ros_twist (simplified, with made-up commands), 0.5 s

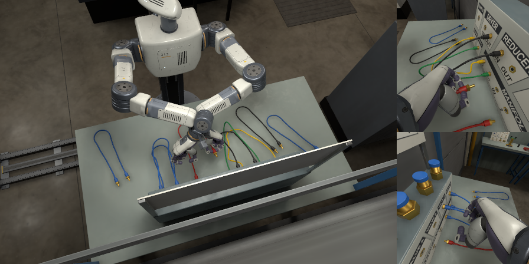R 649 -78 212, 45 5 -89, -10 -99 -11, 14, tips 17 26 106, 17 68 107, 6 43 74, -10 40 66, -22 39 59. L 605 65 116, 58 -14 -80, 11 -96 25, 3, tips 18 -33 106, 18 -57 109, 6 -45 62, -10 -43 56, -22 -42 51. Base. Camera 983 -146 1350, -37 13 -92, 27 96 2

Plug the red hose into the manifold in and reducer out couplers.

right_twist: {linear: {x: 0.029, y: 0.102, z: -0.148}, angular: {x: -0.20, y: 0.01, z: -0.09}}
right_gripper: {position: 0.015}
right_thumb: {thumb_x: 0.000, thumb_y: 0.000, thumb_z: 0.000}
right_index: {index_x: 0.000, index_y: 0.000, index_z: 0.000}
right_middle: {middle_x: 0.000, middle_y: 0.000, middle_z: 0.000}
right_ring: {ring_x: 0.000, ring_y: 0.000, ring_z: 0.000}
right_little: {little_x: 0.000, little_y: 0.000, little_z: 0.000}
left_twist: {linear: {x: -0.121, y: 0.077, z: 0.150}, angular: {x: -0.46, y: -0.24, z: 0.12}}
left_gripper: {position: 0.000}
left_thumb: {thumb_x: 0.001, thumb_y: -0.007, thumb_z: -0.005}
left_index: {index_x: 0.002, index_y: 0.005, index_z: -0.007}
left_middle: {middle_x: 0.000, middle_y: 0.000, middle_z: 0.000}
left_ring: {ring_x: 0.000, ring_y: 0.000, ring_z: 0.000}
left_little: {little_x: 0.000, little_y: 0.000, little_z: 0.000}
cmd_vel: {linear: {x: 0.000, y: 0.000}, angular: {z: 0.000}}
